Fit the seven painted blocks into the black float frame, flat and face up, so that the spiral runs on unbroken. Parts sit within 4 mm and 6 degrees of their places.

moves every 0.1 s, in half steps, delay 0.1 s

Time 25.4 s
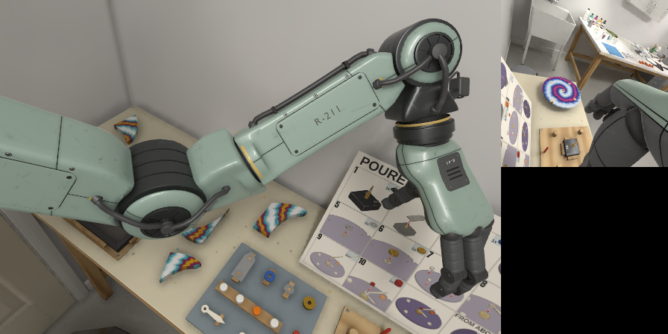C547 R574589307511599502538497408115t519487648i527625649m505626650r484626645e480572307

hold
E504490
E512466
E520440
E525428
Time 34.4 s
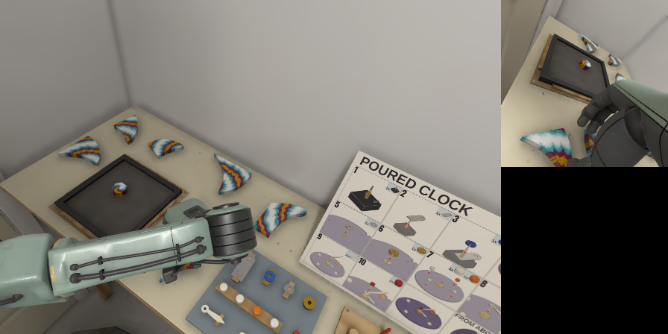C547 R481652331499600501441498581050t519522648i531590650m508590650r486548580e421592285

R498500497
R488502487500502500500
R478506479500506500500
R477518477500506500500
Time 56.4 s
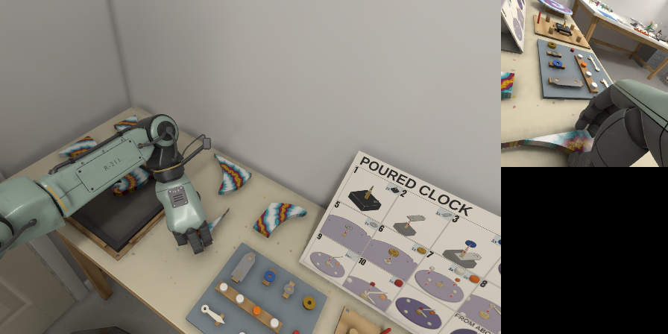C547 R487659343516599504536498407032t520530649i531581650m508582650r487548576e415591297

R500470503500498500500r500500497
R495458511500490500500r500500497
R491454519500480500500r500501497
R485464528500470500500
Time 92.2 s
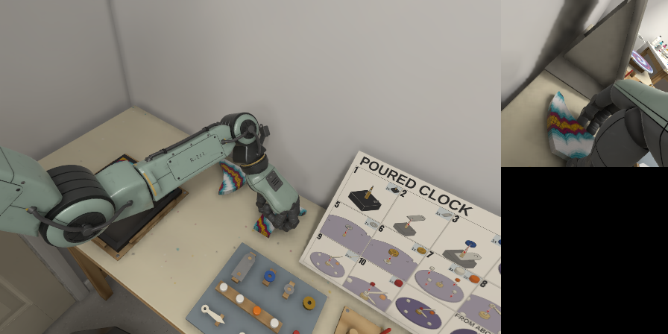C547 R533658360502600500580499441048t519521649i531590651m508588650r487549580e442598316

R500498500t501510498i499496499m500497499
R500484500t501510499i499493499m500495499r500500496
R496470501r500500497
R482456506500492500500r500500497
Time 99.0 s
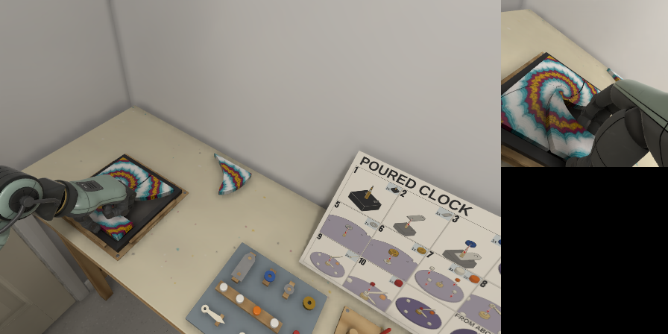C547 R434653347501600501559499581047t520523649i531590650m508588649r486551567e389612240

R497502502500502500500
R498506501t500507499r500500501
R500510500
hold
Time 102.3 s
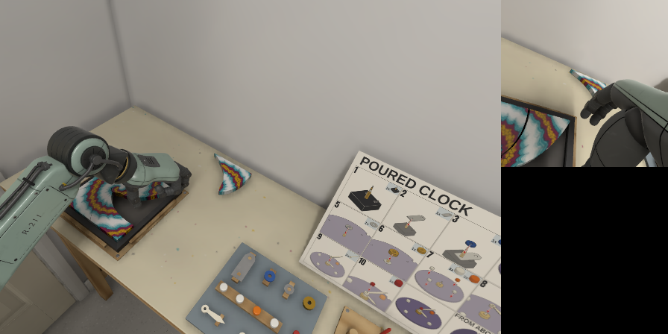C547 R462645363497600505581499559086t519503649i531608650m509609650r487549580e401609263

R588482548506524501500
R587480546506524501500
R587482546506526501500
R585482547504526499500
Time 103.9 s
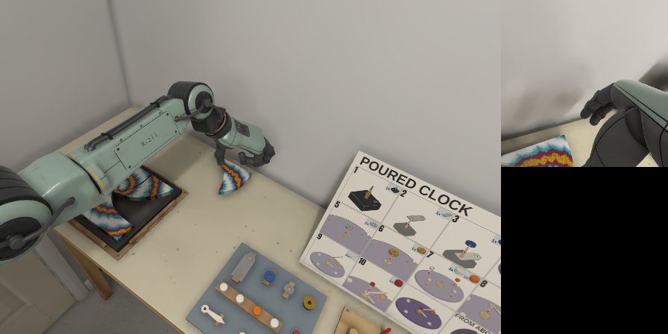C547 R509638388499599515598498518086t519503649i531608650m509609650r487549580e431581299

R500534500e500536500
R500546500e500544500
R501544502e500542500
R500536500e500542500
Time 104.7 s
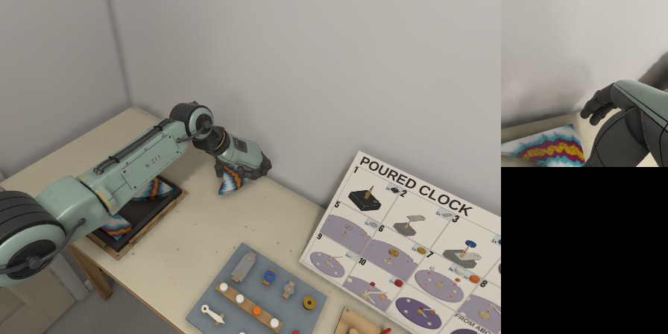C547 R509650388499599516598498518086t519503649i531608650m509609650r487549580e431594299

hold
hold
R497506517
R494512529
R494526526
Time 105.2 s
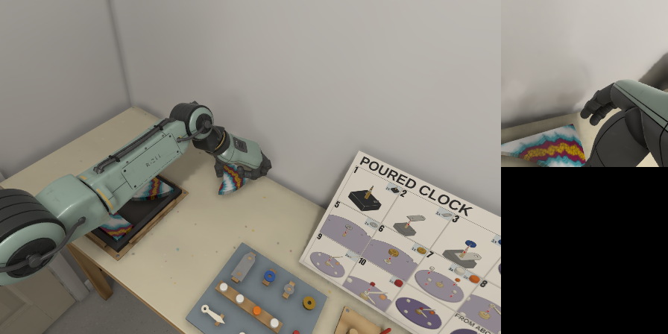C547 R509651389499599516598498518086t519503649i531608650m509609650r487549580e431592300

R497538517
R497534507
R498522501
R499512498
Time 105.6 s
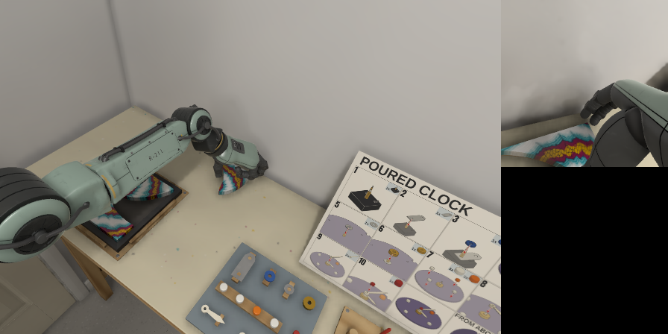C547 R508657394499599515598499518086t519503649i531608650m509609650r487549580e432588305

hold
hold
Rt500502500i500497500m500498500
Rt500506500i500493500m500495500
Rt500509500i500491500m500492500
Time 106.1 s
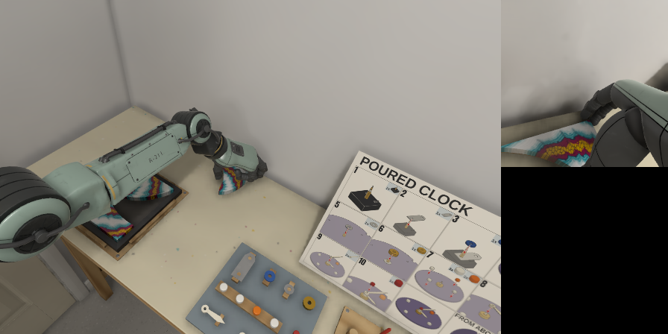C547 R508659394499599515598498518084t519504649i531607650m509607650r487549580e432587305

Rt500510500m500490500
Rt500504500i500494500m500495500
Rt500502500i499498500m499500500
Rt501506500i499497500m500499499r500500498
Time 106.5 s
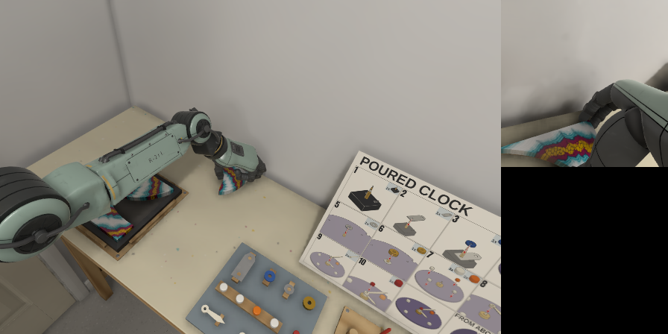C547 R508659394499599515598498518072t519509649i531600650m508601650r487549580e432587305

Rt501511500i499496500m500497499r500500496
hold
Rt500511500i499494500m500495500r500500496
Rr500500497
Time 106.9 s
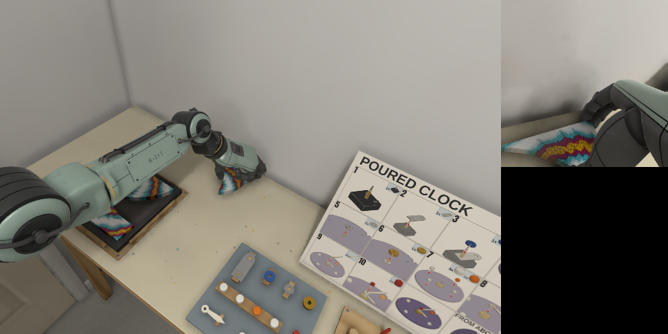C547 R508659394499599515598498518070t520511649i531600650m508601649r487549576e432587305

Rr500500497
Rr500501497
hold
R500492500r500501497e500492500
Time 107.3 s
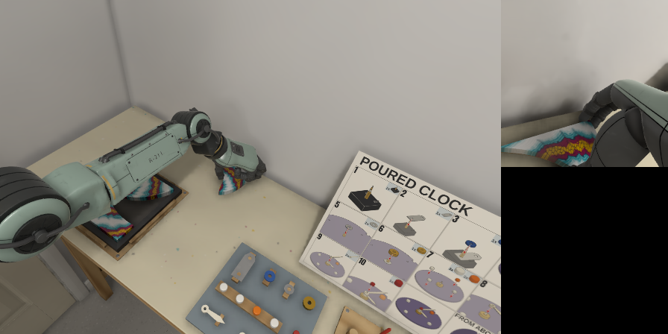C547 R508659394499599515598498518070t519511649i531599650m508601650r487549572e432587305

R500480500e500480500
R500466500r500501497e500468500
R500454500e499464498
R500450500e499464498
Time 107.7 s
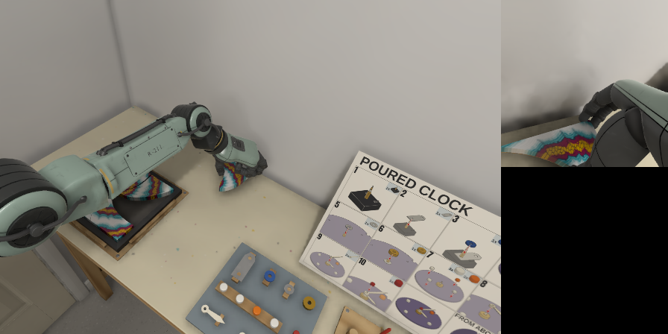C547 R508653394499599515598498518070t519511649i531599650m508601650r486551568e432584305

R500456500e499464498
R500462500e499462498
R500462500e500462500
R500464500e500462500
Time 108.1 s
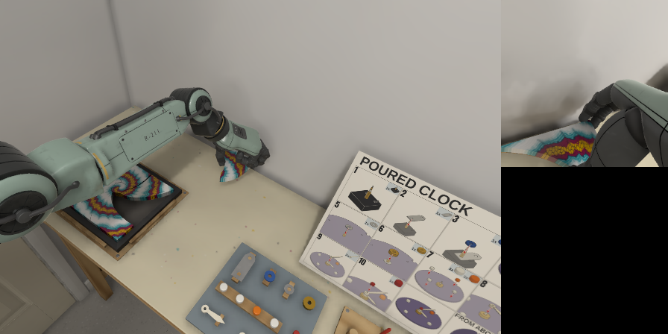C547 R508643394499599515598498518070t519511649i531599650m508601650r486551568e432575304

R499464498e500462500
R499462498e500460500
R500458500e500460500
R500460500e500460500
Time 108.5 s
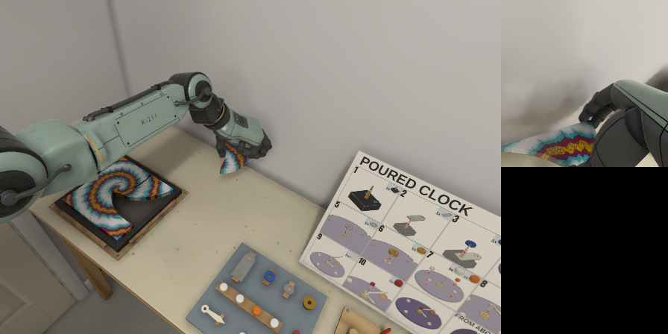C547 R508635393499599515598498518070t519511649i531599650m508601650r486551568e432567304

R500462500e500460500
R500470500e501458502
R500480500e501466502
hold
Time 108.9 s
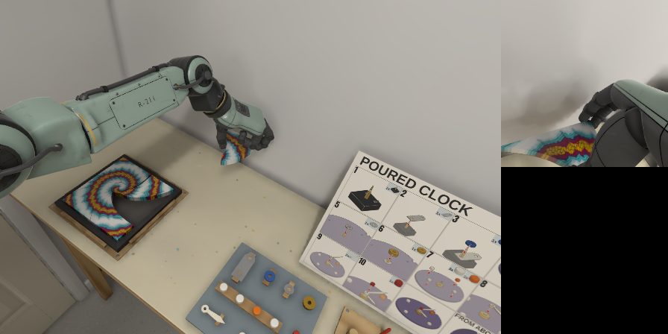C547 R508627394499599516598498518070t519511649i531599650m508601650r486551568e432558304

hold
hold
hold
hold
R492498496500506500500
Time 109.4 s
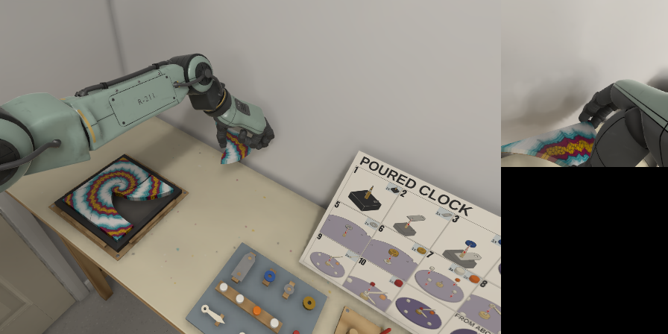C547 R508627394499599515598498518070t519511649i531599650m508601650r486551568e432556305

R483498490500514500500
R473500483500520500500
R464504477500526500500
R455512471500532500500t499510499i499494500m501495499r500501500
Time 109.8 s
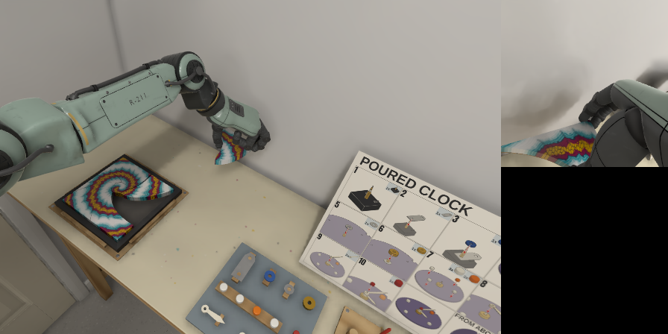C547 R505627391500599516600498509070t519511649i531599650m508601650r486551568e429559303

R444516466500540500500
R432526460500548500500
R424536456498554501500
R419542452498558501500
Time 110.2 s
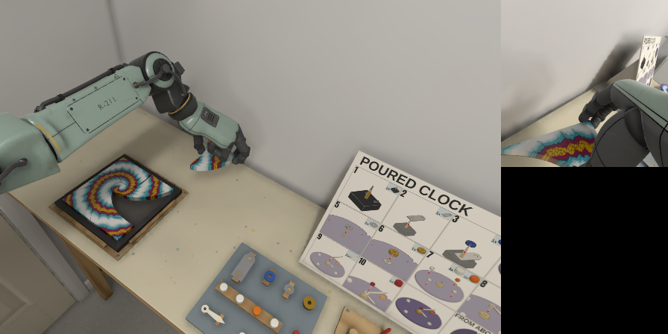C547 R493631384505599516598498478070t518511648i531599650m508601650r486552568e420566301

R417542453498560501500
R416544452498560501500t502511500
R419540452498558501500
R422534453497556502500
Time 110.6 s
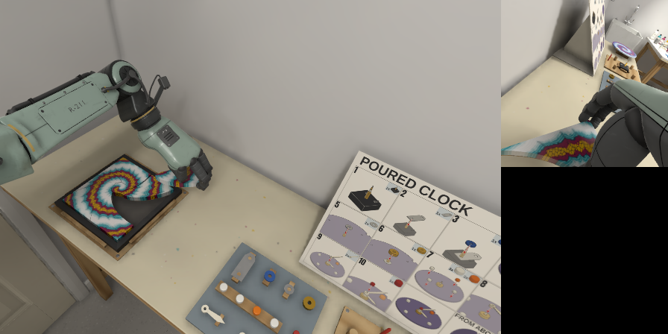C547 R475640373512599513578499438070t518511648i531599650m508601650r486552568e412567303

R427524456497554502500
R436514462498548501500
R444508466500542503500
R451506469498536504500
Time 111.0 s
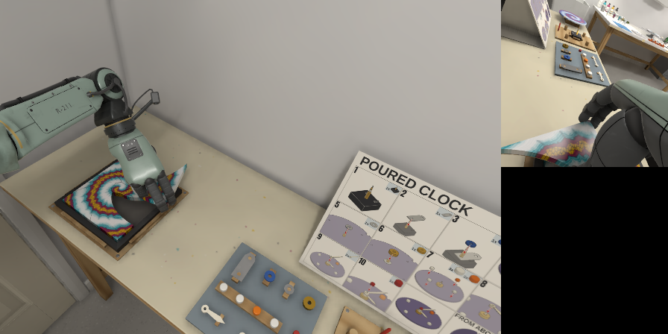C547 R459646363516599507547498412070t519511649i531599650m508601650r486552568e408566306

R457506474500532503500
R463508480498528501500
R471510484498522501500
R481512491500514503500
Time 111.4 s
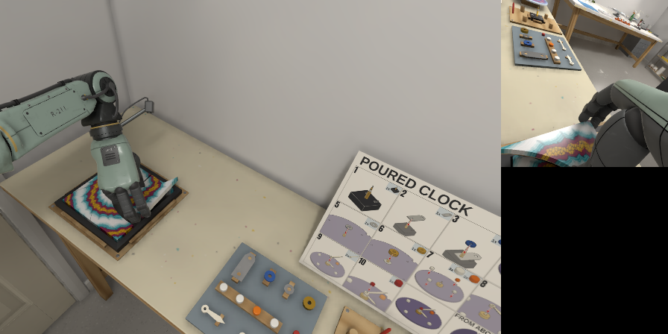C547 R449648357516599502524498403070t519511649i531599650m508601650r486552568e407566306

R490516493500506503500
R497510495
R499504498
hold
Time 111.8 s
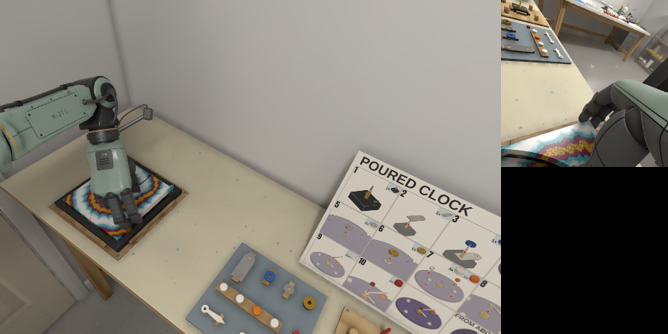C547 R446651355516599501517498402070t519511649i531599650m508601650r486552568e407565307

hold
R503500500
R503502500500498500500t501509500i499495500m501496500
R503504500
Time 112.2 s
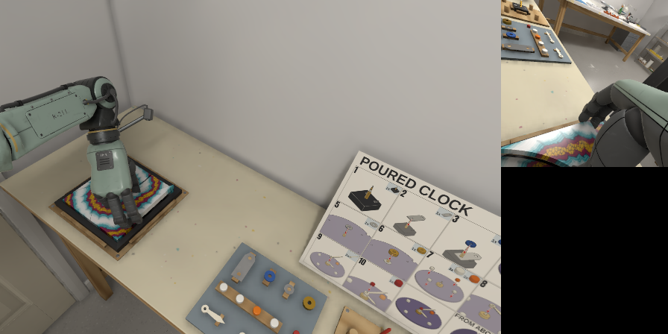C547 R447651355515599501517498402070t519511649i531599650m508601650r486552568e407565307

R500506500t501508500
R500504500i499496500
R500502500m501497500
R498502501
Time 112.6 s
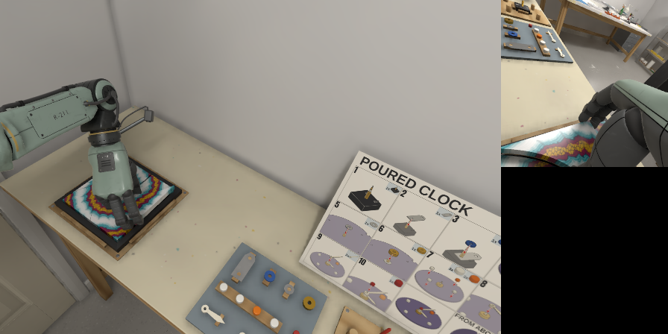C547 R447652355515599501518498402070t519510649i531599650m508601650r486552568e407565308

R494500502500502500500
R492500503500504500500
R494500502
hold
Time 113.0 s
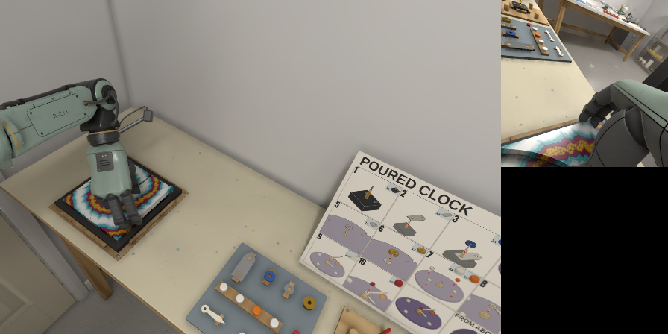C547 R446652356516599501517498401070t519511649i531599650m509601650r486552568e407563309

hold
hold
R499500498500502500500
R499500498
R499500498
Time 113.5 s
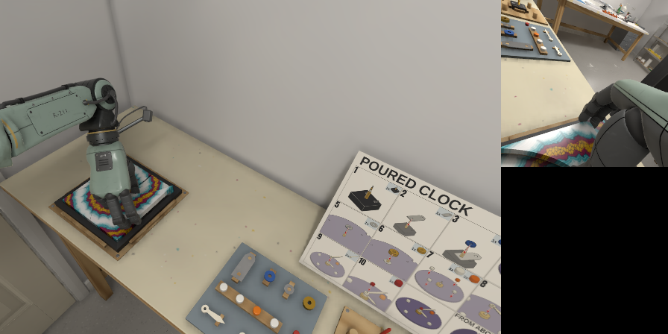C547 R445652356516599501516498401070t519511649i531599650m509601650r486552568e407563309

Rt501506500i499497500
Rt500502500i500499500m500499500
Rt500499500i500501500m500501500
hold
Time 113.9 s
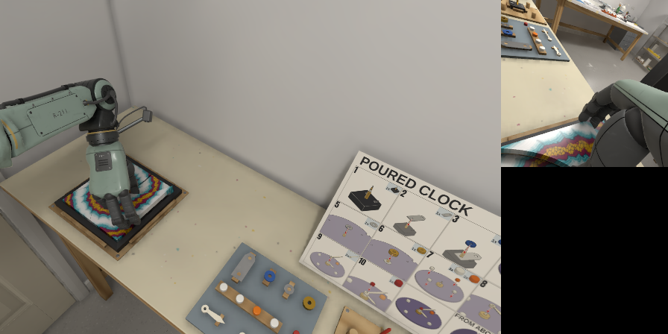C547 R445652355516599500516498401071t519510649i531599650m509601650r486552568e407564309

Rt500499500i500501500m500501500
Ri500501500m500502500
Rt500497500i500503500m500504500
Rt500496500i500505500m500505500
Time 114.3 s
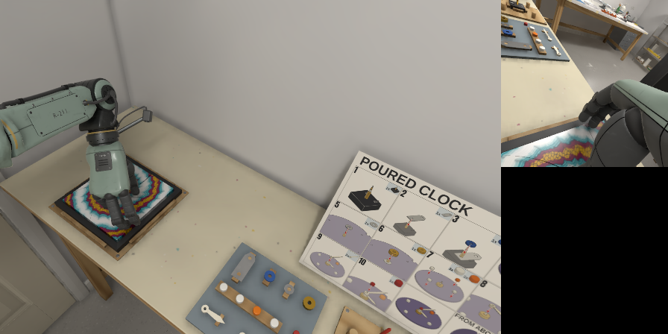C547 R445652355516599501516498401074t519509649i531601650m509603650r486552568e407564309

Rt500497500
Ri500502500
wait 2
R500494500502494499500
R500486500502486499500
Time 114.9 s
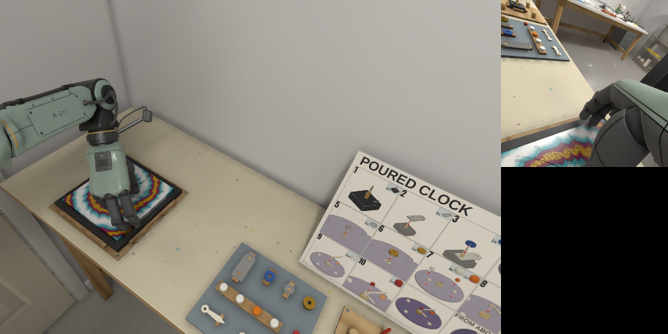C547 R445652355516599501516498401082t519505649i531605650m509607650r486552568e407564309

R499478498502480496500i500501500r500498505
R498472497501476494500m500499500r500499506
R495468496501470494500i499501500r500499506
R493466497504464495500r500499506
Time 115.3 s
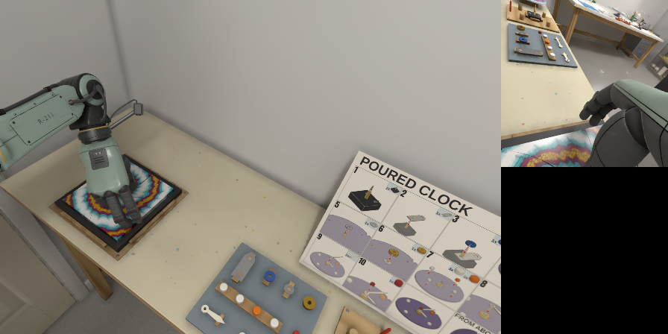C547 R445648355517598504530499404082t519505649i531606650m509607650r487550572e403572300

R487466495504460495500r500498505
R479464491504458492500r500499504
R472464488504458492500
R464464484505458494500
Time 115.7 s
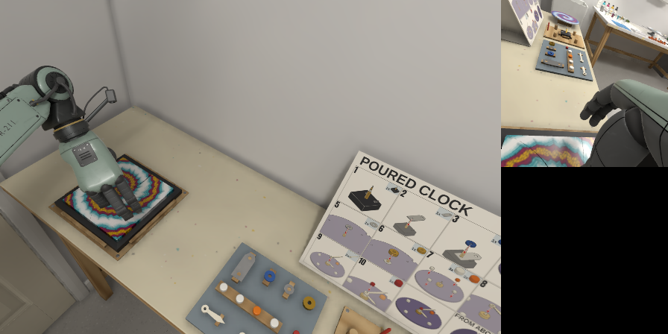C547 R442640355519597512556500417082t519505649i530606650m509607650r487548578e396582286

R456464483507460495500
R452464481505466497500
R450468482505470497500
R451472483505474497500
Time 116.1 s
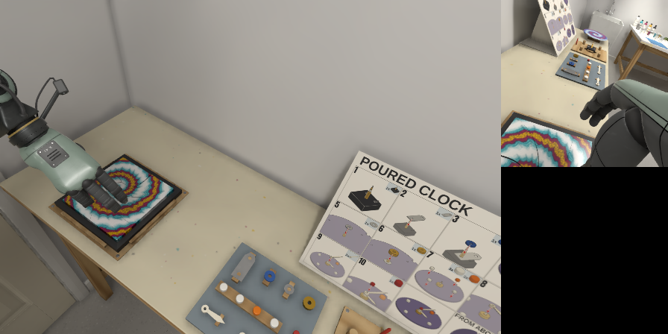C547 R433631351517596522578500437082t519505649i530606650m509607650r487549579e390589270

R455476485503478498500
R462480488502484499500
R474488491500490500500
R488496497
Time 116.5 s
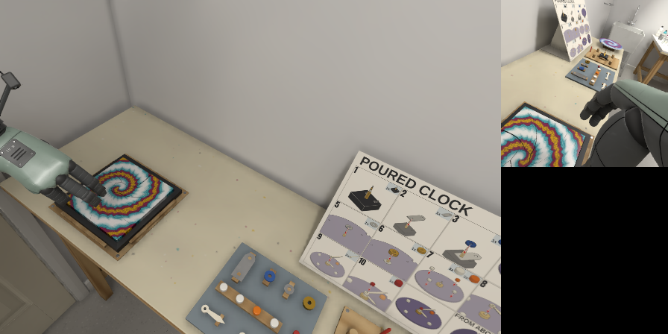C547 R423625348515595527587500451082t519505649i530606650m509607650r487549579e388591260

R497500500500498500500
hold
hold
hold
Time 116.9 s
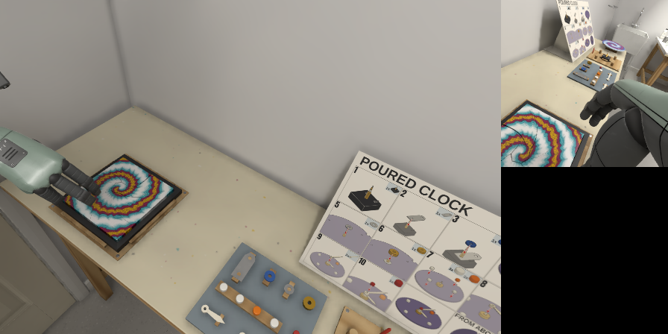C547 R422625347514595527589500454082t519505649i530606650m509607650r487549579e387591258

hold
hold
hold
hold
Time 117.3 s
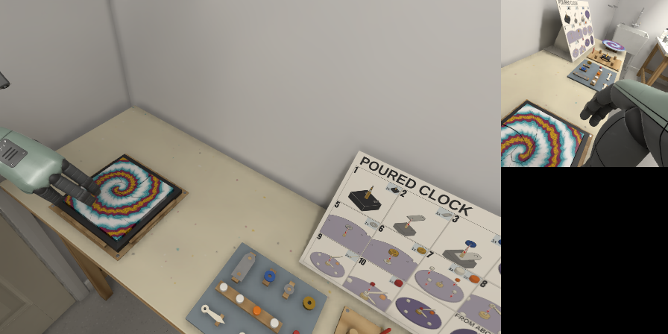C547 R422625347514595527589500454082t519505649i530606650m509607650r487549579e388591258

hold
hold
hold
hold
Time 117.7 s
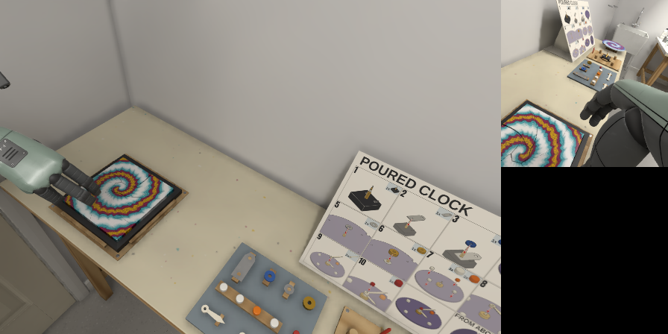C547 R422625347514595527589500454082t519505649i530606650m509607650r487549579e388591258

done
